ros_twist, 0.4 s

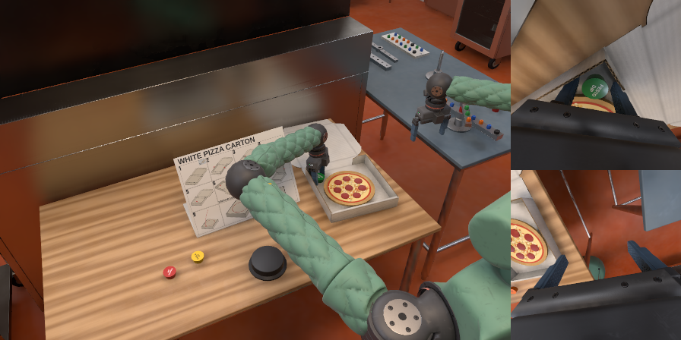R 829 -274 1019, 0 0 -100, 5 -100 0, 110. L 903 123 837, -7 -7 -99, 74 -67 0, 58. Base. Camera -331 587 2023, 75 -12 -65, -22 -97 -6

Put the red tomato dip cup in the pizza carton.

right_twist: {linear: {x: 0.001, y: 0.000, z: -0.001}, angular: {x: 0.00, y: 0.00, z: 0.00}}
right_gripper: {position: 0.110}
left_twist: {linear: {x: -0.006, y: 0.004, z: 0.105}, angular: {x: 0.00, y: 0.00, z: 0.00}}
left_gripper: {position: 0.058}
cmd_vel: {linear: {x: 0.000, y: 0.000}, angular: {z: 0.000}}
